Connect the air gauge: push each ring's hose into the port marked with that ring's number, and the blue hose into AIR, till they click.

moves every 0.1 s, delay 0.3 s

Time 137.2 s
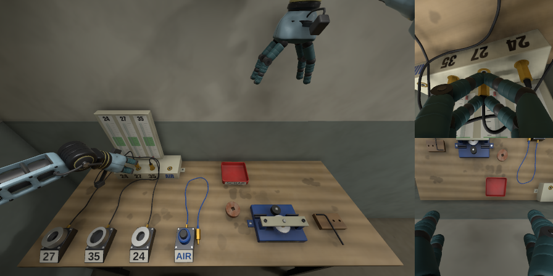C541 R550530350500600500400500499112t519434631i519566631m481566631r481434631e570506282 L419620343517585551406499533000t518505629i519495630m481491631r481509631e375557249

Le500498502
hold
hold
hold
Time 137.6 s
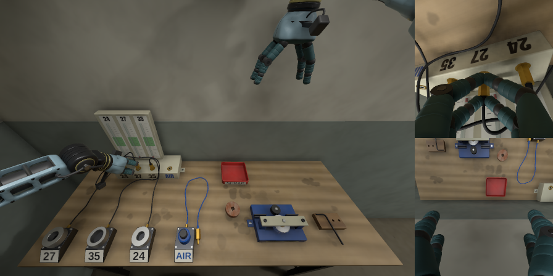C541 R550530350500600500400500499112t519434631i519566631m481566631r481434631e570506283 L419621344517584552406499533000t518505629i519495630m481492631r481509631e375557249

L500504499
L500506499
L500507499
L500508499
L500507500
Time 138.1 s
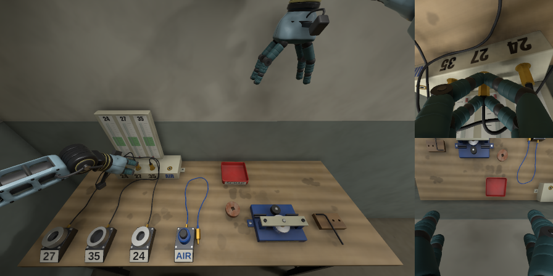C541 R550530350500600500400500499112t519434631i519566631m481566631r481434631e569506283 L419621344517584552406499533000t518505629i519495630m481492631r481509631e375557249

hold
hold
L500502499t500485492r500473484
L500499499t500490495i500517490m500520489r500480489
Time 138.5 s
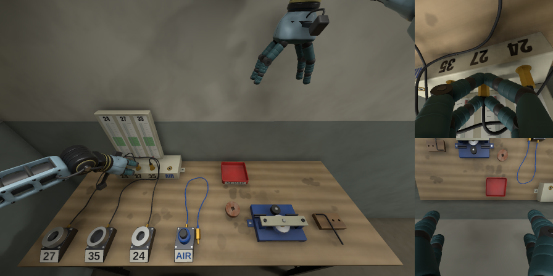C541 R550530350500600500400500499112t519434631i519566631m481566631r481434631e569506283 L419622344517584552406499533000t518505629i519495630m481492631r481509631e375557249

Lt500501499i500503497m500506496r500494496
L501499500t500508501i500492501m500495500r500505500
L501499500t500508501i500491501m500494500r500506500
L502498500m500494501r500506501
L502498500t500503501r500503501
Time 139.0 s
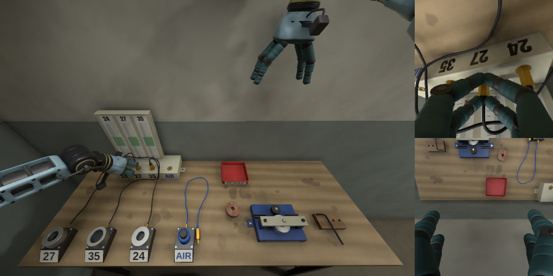C541 R550530350500600500400500499112t519434631i519566631m481566631r481434631e570506283 L419622343517584551406499533000t518506630i519495630m481491631r481509631e375557249

L502498500m500499500
hold
hold
Lr500499500
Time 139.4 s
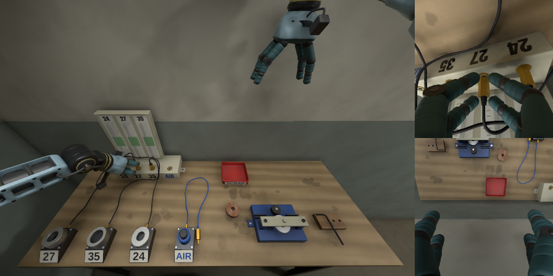C541 R550530350500600500400500499112t519434631i519566631m481566631r481434631e570506282 L419622344517584551406499533012t518514631i519486631m481485631r481515631e375557250

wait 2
Lt500495500i500505500m500504500r500495500
Lr500495500
Lt500495500m500504500r500495500
Lt500495500i500505500m500504500r500494500
Lt500495500i500505500m500502500r500500499
Lt500496500i500505500m500499500r500500499
